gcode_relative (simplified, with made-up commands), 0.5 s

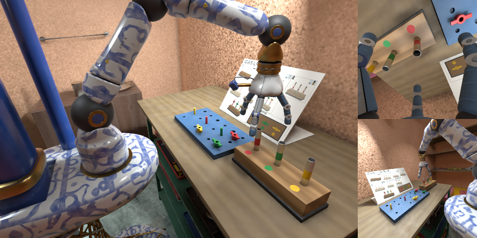R 526 -161 171, 0 0 -100, 86 51 0, 142, tips 0 -79 148, 68 40 148, -68 39 148. Base. Camera 102 -544 456, 33 83 -45, 92 -40 -6

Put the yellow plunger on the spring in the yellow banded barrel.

G91 G1 X-0.2 Y16.7 Z-1.2 A0.0 B0.0 C0.0 S126.2
M100 (thumb) 0.0 14.3 0.3
M100 (index) -9.3 -6.3 -0.8
M100 (middle) 9.5 -6.3 0.1
